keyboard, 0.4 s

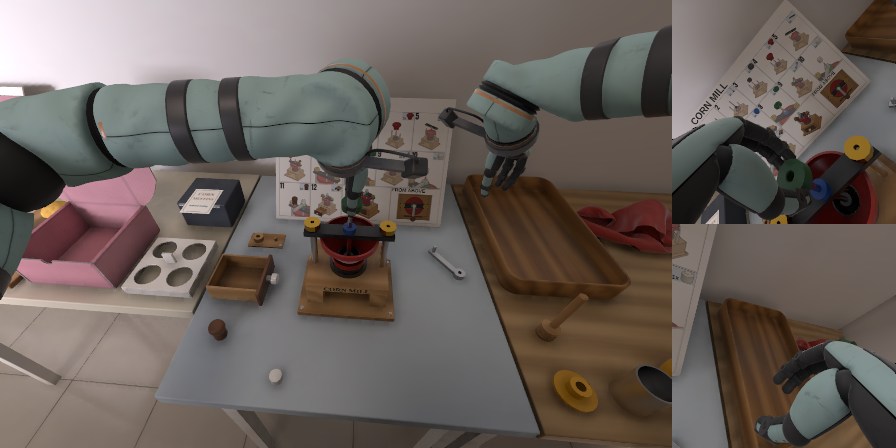R 283 300 417, 0 100 0, 85 0 53, 34, tips 13 16 104, 20 63 105, 5 63 105. L 25 279 349, 0 100 0, -9 0 -100, 27, tips 13 -19 104, 20 -59 105, 6 -59 105. Base. Camera 502, 0 68 73, 100 0 0

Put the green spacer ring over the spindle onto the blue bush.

L> a1 f1 w1 x15
